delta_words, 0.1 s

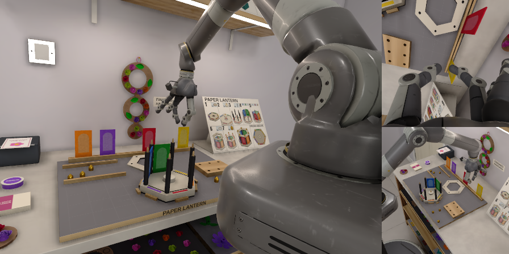R -26 176 927, -4 100 3, -71 -5 71, 16, tips 0 -21 176, 30 125 157, 0 19 178, -30 125 157. Base. Camera 351, 2 21 98, 100 -10 0

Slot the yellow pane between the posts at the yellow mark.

R right 11 down 9 away 45 cw 10 open 1t500500500i500500500m500500500r500500500 B500500500
